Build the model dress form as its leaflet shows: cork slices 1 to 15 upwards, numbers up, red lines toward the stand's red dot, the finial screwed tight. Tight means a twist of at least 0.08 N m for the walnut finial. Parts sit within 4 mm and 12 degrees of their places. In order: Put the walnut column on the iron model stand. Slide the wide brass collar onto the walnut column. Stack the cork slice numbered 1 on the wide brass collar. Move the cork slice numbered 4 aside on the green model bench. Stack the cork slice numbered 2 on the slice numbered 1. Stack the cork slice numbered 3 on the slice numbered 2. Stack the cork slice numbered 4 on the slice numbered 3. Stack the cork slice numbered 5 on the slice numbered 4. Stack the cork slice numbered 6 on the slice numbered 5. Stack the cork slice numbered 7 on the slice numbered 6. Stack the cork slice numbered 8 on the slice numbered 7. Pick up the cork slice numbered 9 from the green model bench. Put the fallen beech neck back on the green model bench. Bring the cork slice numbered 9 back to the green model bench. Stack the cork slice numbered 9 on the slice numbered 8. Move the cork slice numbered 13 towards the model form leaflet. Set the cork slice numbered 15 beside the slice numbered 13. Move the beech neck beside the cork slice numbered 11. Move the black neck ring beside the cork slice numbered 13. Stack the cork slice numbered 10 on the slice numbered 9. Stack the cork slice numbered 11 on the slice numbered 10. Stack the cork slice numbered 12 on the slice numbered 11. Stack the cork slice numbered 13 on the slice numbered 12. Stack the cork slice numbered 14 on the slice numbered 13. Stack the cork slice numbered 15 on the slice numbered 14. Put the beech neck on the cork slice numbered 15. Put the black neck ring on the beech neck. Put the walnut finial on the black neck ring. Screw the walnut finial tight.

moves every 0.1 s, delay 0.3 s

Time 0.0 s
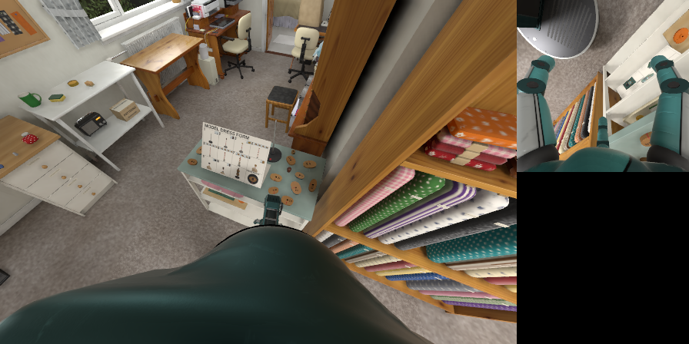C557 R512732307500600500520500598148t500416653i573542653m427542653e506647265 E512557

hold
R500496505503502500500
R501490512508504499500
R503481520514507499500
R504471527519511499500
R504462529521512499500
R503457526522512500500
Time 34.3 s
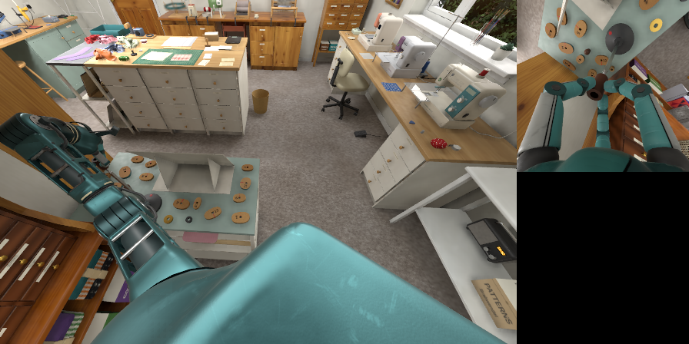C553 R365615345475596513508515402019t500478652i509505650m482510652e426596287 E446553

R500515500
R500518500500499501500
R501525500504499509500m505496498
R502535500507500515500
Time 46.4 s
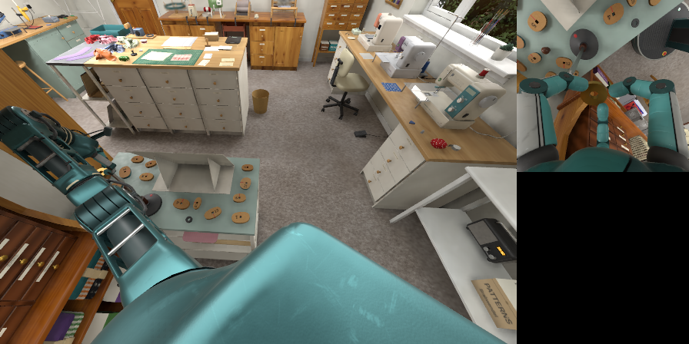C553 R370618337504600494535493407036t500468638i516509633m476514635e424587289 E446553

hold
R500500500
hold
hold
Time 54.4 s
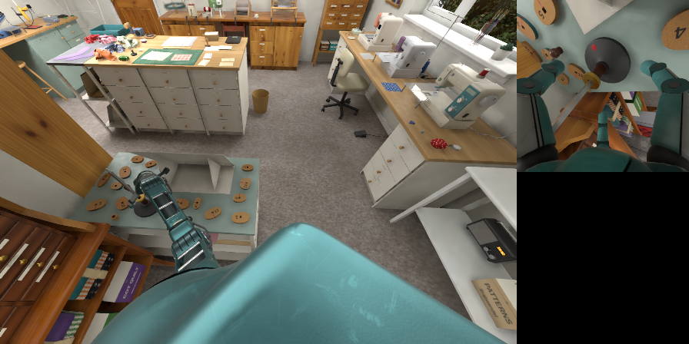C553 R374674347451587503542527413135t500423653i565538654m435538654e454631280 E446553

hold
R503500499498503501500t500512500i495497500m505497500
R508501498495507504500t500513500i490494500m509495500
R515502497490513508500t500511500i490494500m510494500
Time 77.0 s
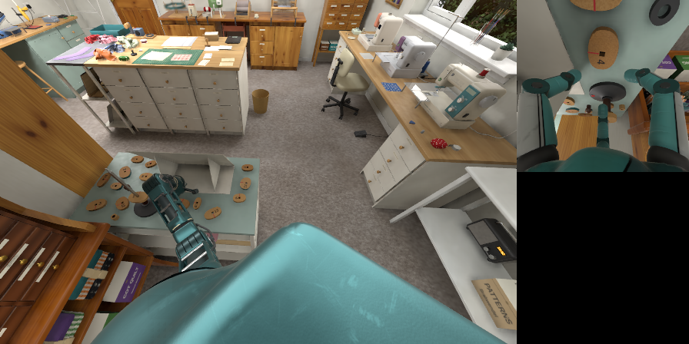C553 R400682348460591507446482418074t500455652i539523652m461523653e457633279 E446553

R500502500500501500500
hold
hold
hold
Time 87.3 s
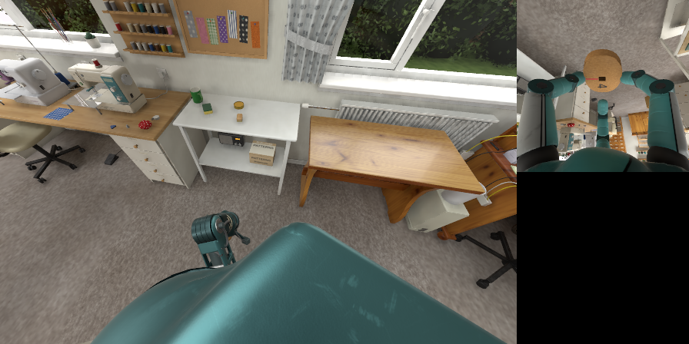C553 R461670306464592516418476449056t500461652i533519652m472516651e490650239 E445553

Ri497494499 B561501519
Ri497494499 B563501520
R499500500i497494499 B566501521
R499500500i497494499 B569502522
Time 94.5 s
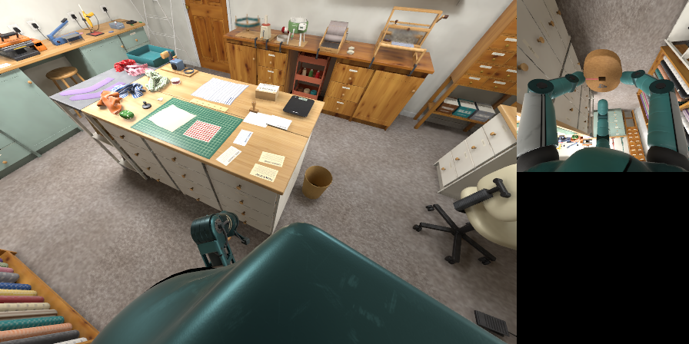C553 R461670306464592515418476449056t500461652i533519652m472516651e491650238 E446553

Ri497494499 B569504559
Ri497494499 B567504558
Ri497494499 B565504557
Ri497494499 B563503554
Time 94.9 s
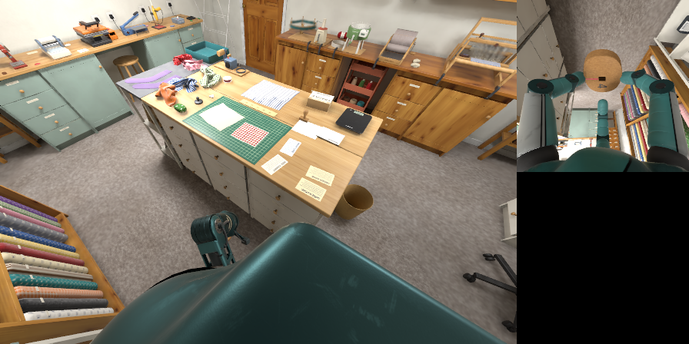C553 R461670306464592515418476449056t500461652i533519652m472516651e491650238 E446553

Ri497494499 B560503552
Ri497494499 B557503551
Ri497494499 B555503549
Ri497494499 B553502545
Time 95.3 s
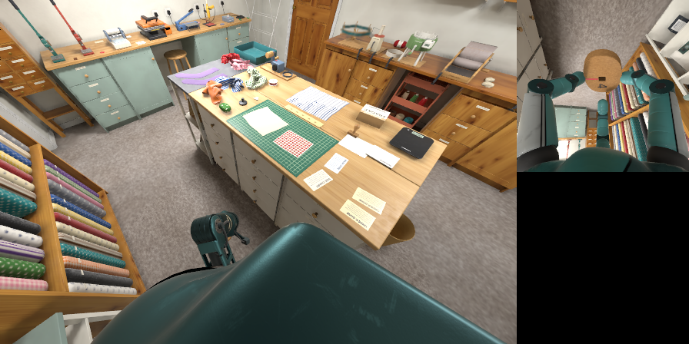C553 R461670306464592515418476449056t500461652i533519652m472516651e491650238 E446553

Ri497494499 B550502542
Ri497494499 B547502541
Ri497494499 B544502538
Ri497494499 B541501534
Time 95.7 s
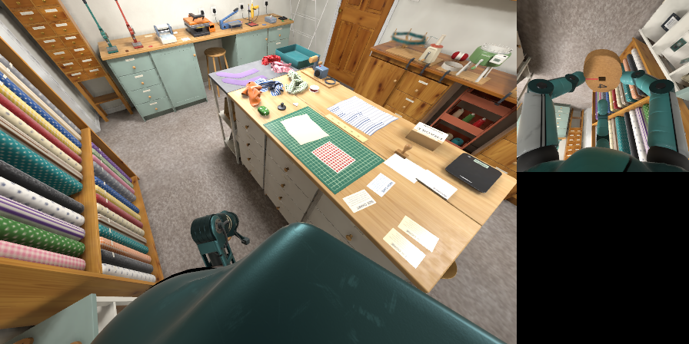C553 R461670306464592515418476449056t500461652i533519652m472516651e491650239 E446553

Ri497494499 B538501532
R501500500i497494499 B534501530
Ri497494499 B531501527
Ri497494499 B528500522
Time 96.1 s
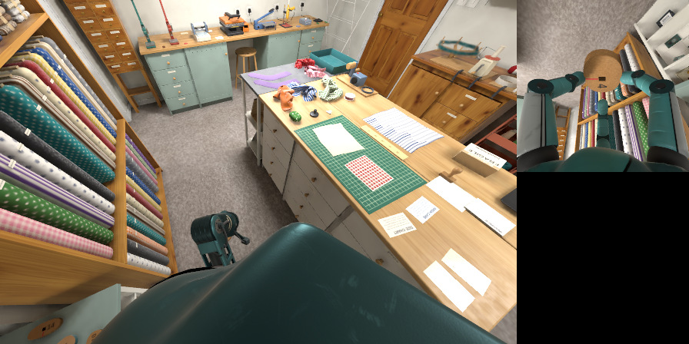C553 R461670306464592515418476449056t500461652i533519652m472516651e491650239 E446553

Ri497494499 B524500519
Ri497494499 B520500517
Ri497494499 B517500516
Ri497494499 B513500513
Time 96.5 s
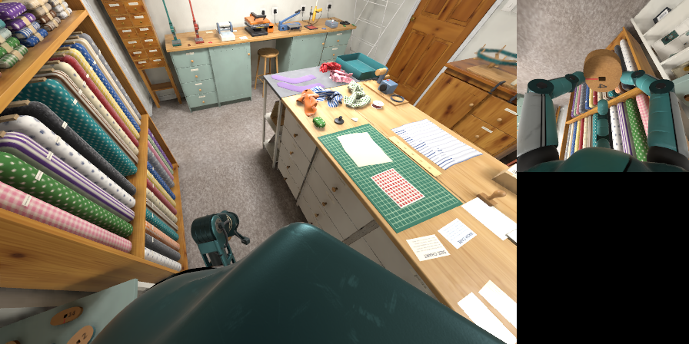C553 R461670306464592515418476449056t500461652i533519652m472516651e491650239 E446553

R501499500i497494499 B509500510
Ri497494499 B506500507
Ri497494499 B502500505
Ri497494499 B500500511
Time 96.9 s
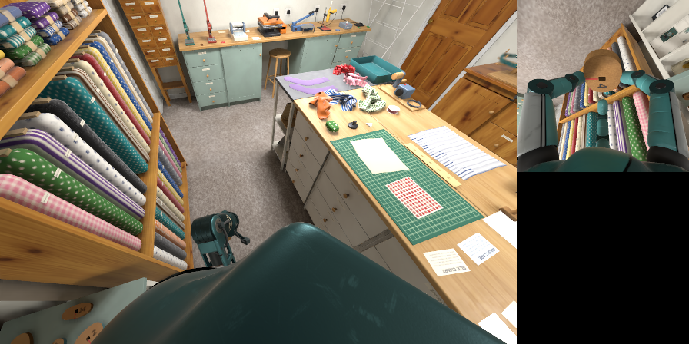C553 R461670306464592515418476449056t500461652i533519652m472516651e491650238 E446553

Ri497494499 B500500524
R500500499i497494499 B500500539
Ri497494499 B500500551
Ri497494499 B500500561
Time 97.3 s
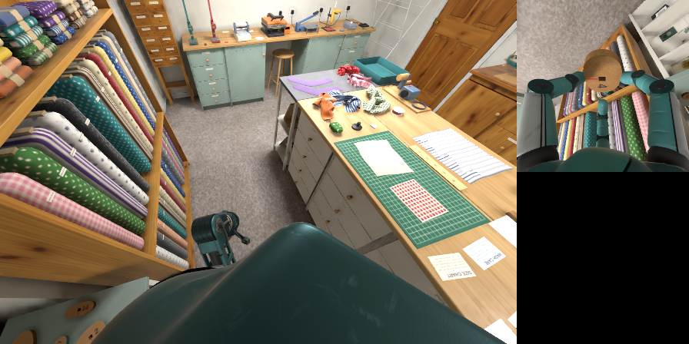C553 R461670306464592515418476449056t500461652i533519652m472516651e491650239 E446553

R499500500i497494499 B500500569
Ri497494499 B499500573
Ri497494499 B499500574
Ri497494499 B500500571
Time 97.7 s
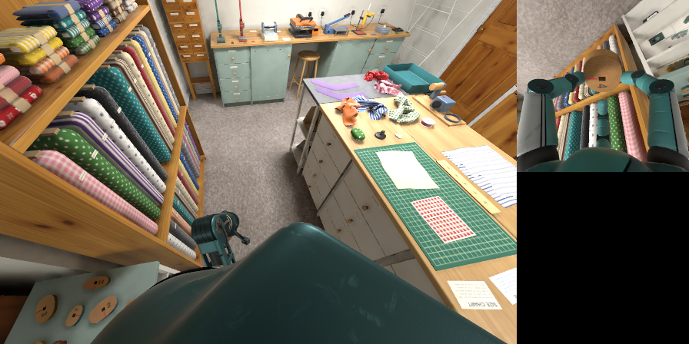C553 R461670306464592516418476449056t500461652i533519652m472516651e491650239 E446553

Ri497494499 B500500566
Ri497494499 B500500557
Ri497494499 B500500546
Ri497494499 B500500532
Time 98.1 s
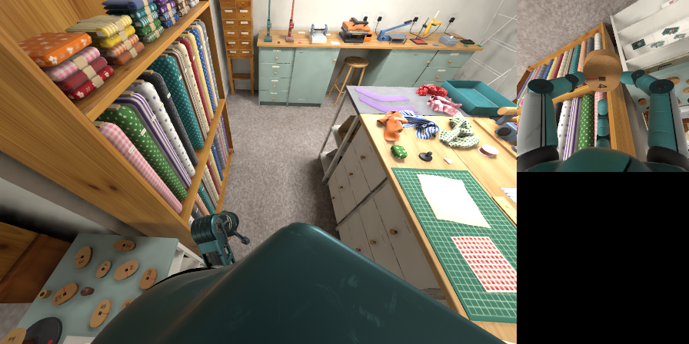C553 R461670306464592516418476449056t500461652i533519652m472516651e491650239 E446553

Ri497494499 B499500517
R501500500i497494499
Ri497494499
Ri497494499
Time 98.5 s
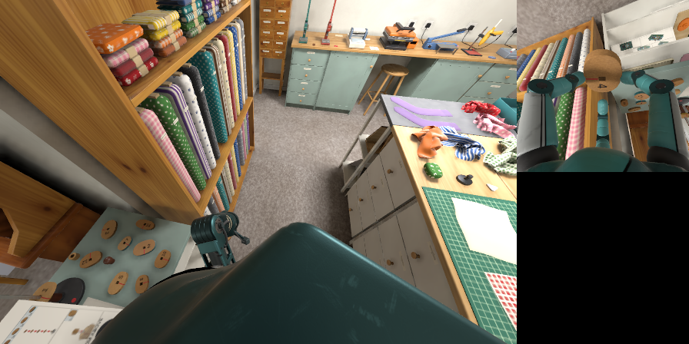C553 R461670306464592516418476449056t500461652i533519652m472516651e491650239 E446553

Ri497494499
Ri497494499
Ri497494499
Ri497494499
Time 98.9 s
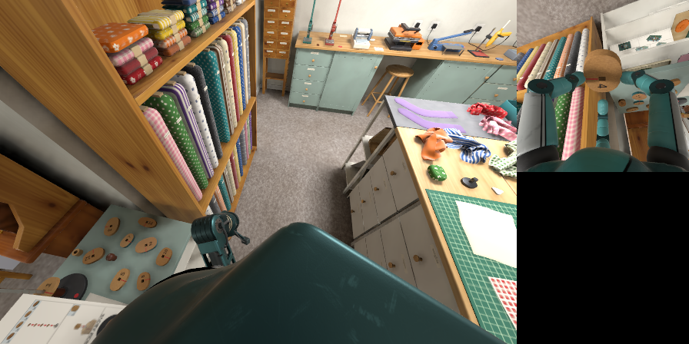C553 R461670306464592516418476449056t500461652i533519652m472516651e491650239 E446553

Ri497494499
Ri497494499
Ri497494499
Ri497494499 E507500
Ri497494499 E525500
Ri497494499 E553499
Ri497494499 E585499
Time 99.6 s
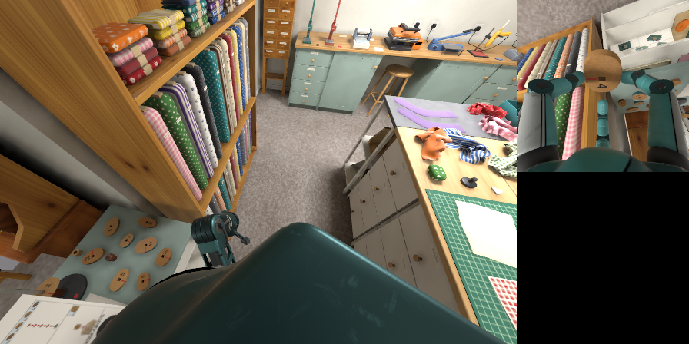C553 R461670306464592516418476449056t500461652i533519652m472516651e491650239 E446553

Ri497494499 E615498
Ri497494499 E638498
Ri497494499 E654498
Ri497494499 E661498
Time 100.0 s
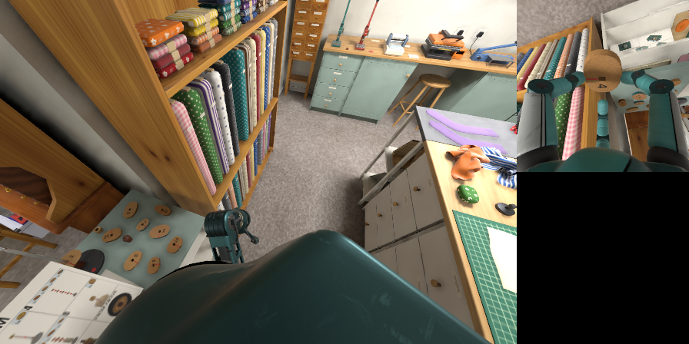C553 R475670312467592522410476464056t500461652i533519652m472516651e492650240 E456553

Ri497494499 E659498
Ri497494499 E647498
Ri497494499 E627498
Ri497494499 E599498
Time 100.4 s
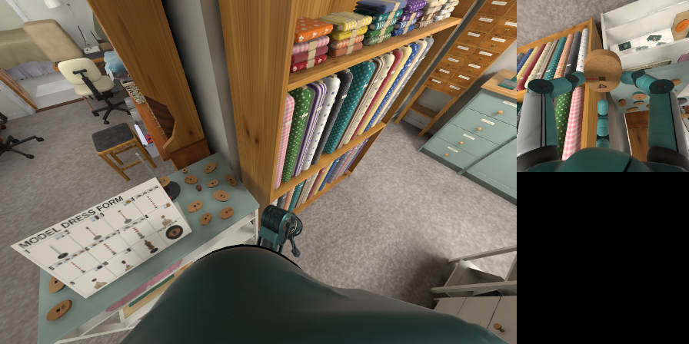C553 R526670311486592537406476524056t500461652i533519652m472516651e498651244 E492553

Ri497494499 E566499
Ri497494499
Ri497494499
Ri497494499
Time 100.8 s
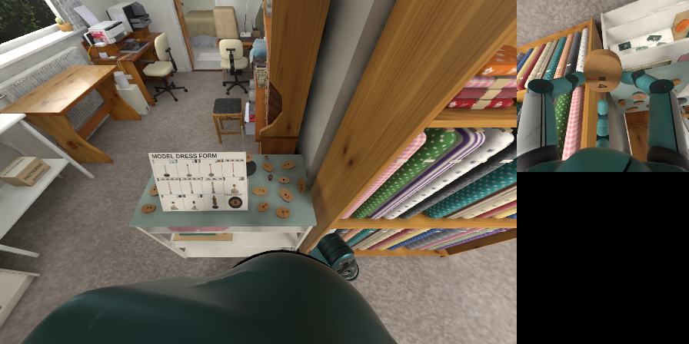C552 R565671284509592538434476572056t500461652i533519652m472516651e505651243 E525552

Ri497494499
Ri497494499
Ri497494499
Ri497494499
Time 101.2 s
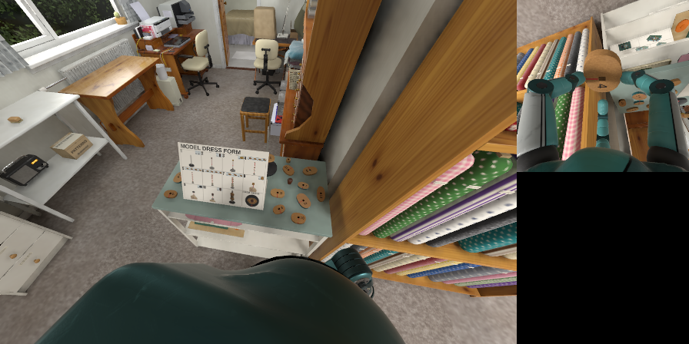C552 R571671276513592537444476579056t500461652i533519652m472516651e506651242 E532552

Ri497494499 B502500504
Ri497494499 B507500515
Ri497494499 B515500531
Ri497494499 B523501546
R501501503i497494499 B529501558
Ri497494499 B533502565
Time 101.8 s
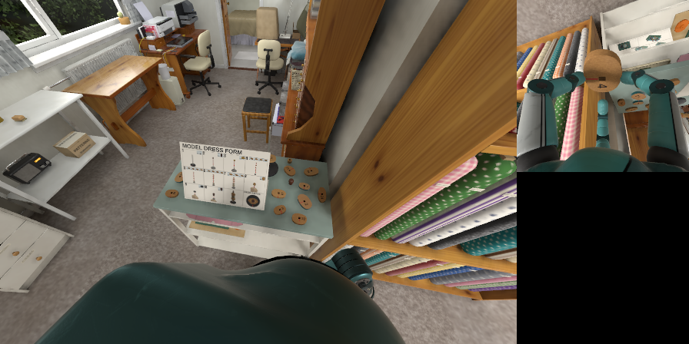C552 R572670276513592537444476579056t500461652i533519652m472516651e506651243 E532552

Ri497494499 B534502569
Ri497494499 B534502568
Ri497494499 B531502562
Ri497494499 B526501554
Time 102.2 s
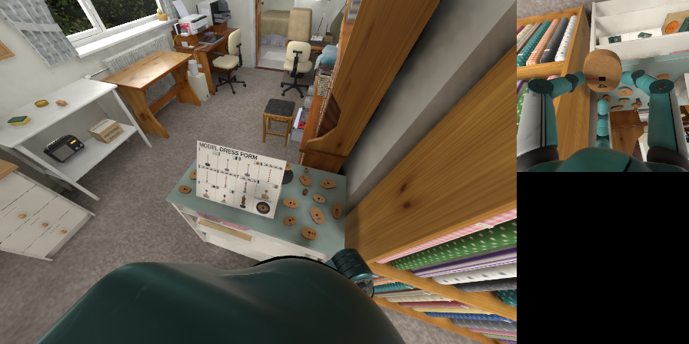C552 R571671276513592537444476579056t500461652i533519652m472516651e506651242 E532552

Ri497494499 B520501540
Ri497494499 B512500524
Ri497494499 B504500509
Ri497494499
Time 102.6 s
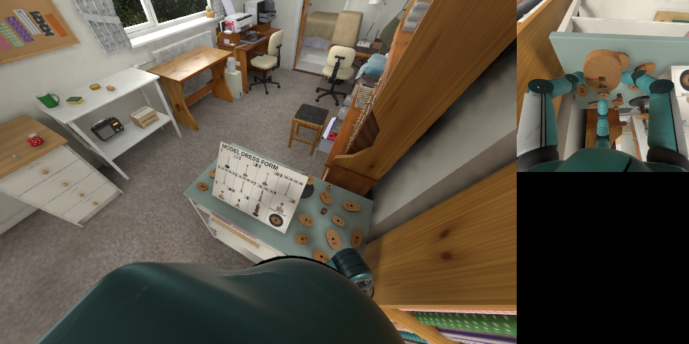C552 R571671276513592537444476579056t500461652i533519652m472516651e506651242 E532552

Ri497494499
Ri497494499
Ri497494499
Ri497494499
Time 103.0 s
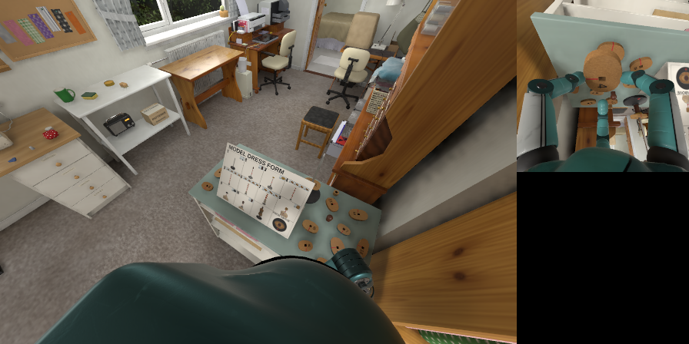C552 R571671276513592537444476579056t500461652i533519652m472516651e506651242 E532552

Ri497494499
Ri497494499
Ri497494499
Ri497494499
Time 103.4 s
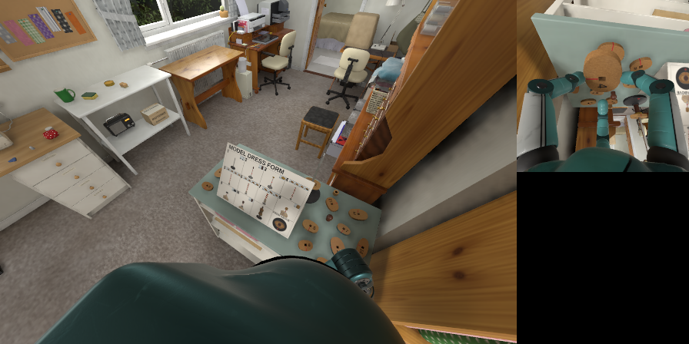C552 R571671276513592537444476579056t500461652i533519652m472516651e506651242 E532552

Ri497494499
Ri497494499
Ri497494499
Ri497494499
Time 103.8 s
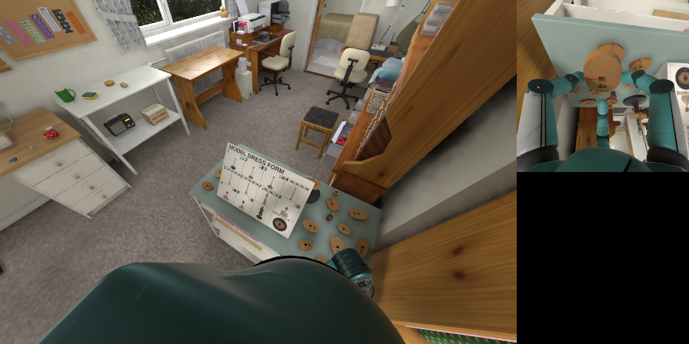C552 R571671276513592537444476579056t500461652i533519652m472516651e506651242 E532552

Ri497494499
Ri497494499
Ri497494499
R502501500500502500500i497494499
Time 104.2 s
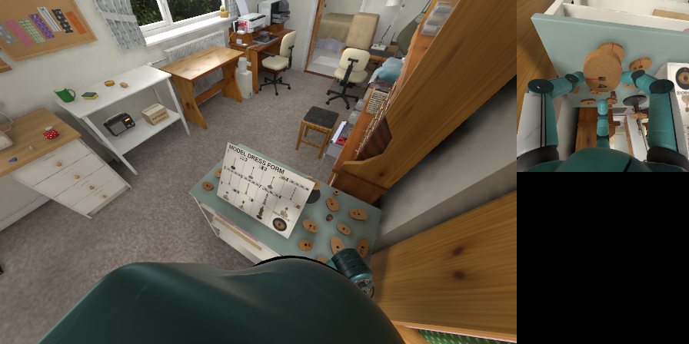C552 R571671276513592537444476579056t500461652i533519652m472516651e506651242 E532552

R509505500500507500500i497494499
R519512501499512500500i497494499
R530521503498519499500i497494499
R538526506497524498500i497494499
R543523506497526498500i497494499
R542518505499525498500i497494499
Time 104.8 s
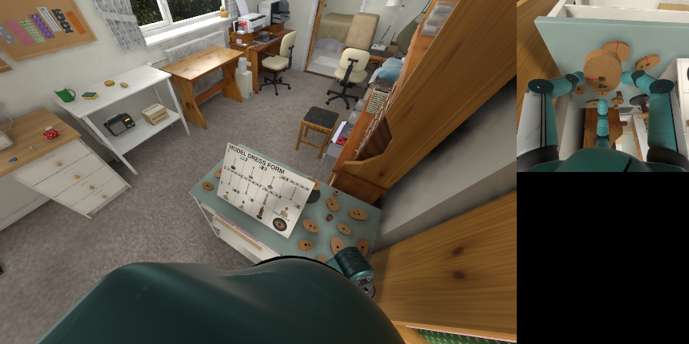C552 R576673276517592535451477584056t500461652i533519652m472516651e508651244 E532552

R534513502500519498500i497494499
R523508499500513499500i497494499
R511504499i497494499
Ri497494499
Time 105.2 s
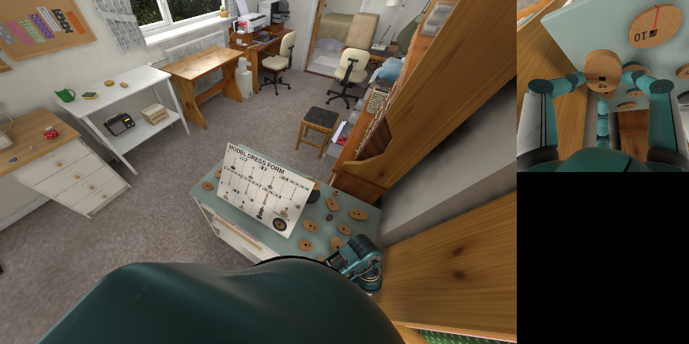C552 R593683278529592524484480597056t500461652i533519652m472516651e520649250 E532552

R499500500500500499500i497494499
Ri497494499
Ri497494499
R500502500i497494499
